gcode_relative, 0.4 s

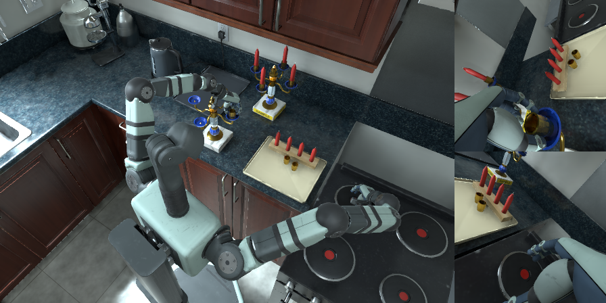R 580 -365 151, -11 23 -97, 90 44 0, 74, tips 12 -4 104, 20 83 105, 5 83 105, -8 34 55. L 554 230 242, -1 0 -100, -86 51 0, 17, tips 4 -19 105, 20 -59 106, 5 -37 60, -8 -35 53. Base. Camera -175 -429 1212, 45 43 -78, 68 -74 -1

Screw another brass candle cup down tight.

T1 G91 G1 X0.0 Y0.0 Z0.0 A0.0 B0.0 C0.0 S74.4
T2 G91 G1 X0.1 Y0.7 Z4.7 A0.0 B0.0 C0.0 S20.1
T2 M100 (thumb) 3.1 1.0 0.0
T2 M100 (index) -2.4 -1.2 0.1
T2 M100 (middle) 0.0 0.5 1.0
T2 M100 (ring) 0.0 0.5 1.0
